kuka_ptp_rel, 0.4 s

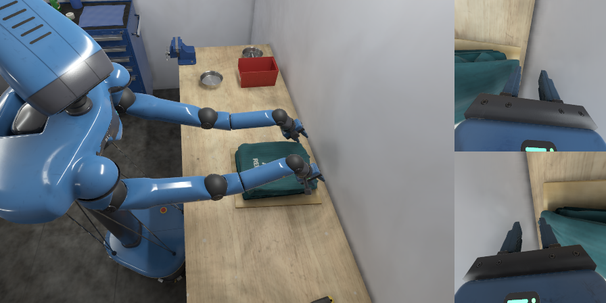R joints -7 65 38 -5 -62 -83, 886 -128 1003, 66 1 -75, -75 -1 -66, 38. L joints -8 68 32 -7 -58 -79, 892 120 1003, 67 1 -74, 74 1 67, 38. Torso joints 588. Base. Camera 383 -621 1991, 10 57 -81, 99 -14 3

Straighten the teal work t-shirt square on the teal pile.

R: PTP_REL {A1 0.00, A2 -0.15, A3 3.87, A4 0.16, A5 -3.73, A6 -0.34}
L: PTP_REL {A1 -0.06, A2 -0.65, A3 4.83, A4 0.24, A5 -4.18, A6 -0.53}
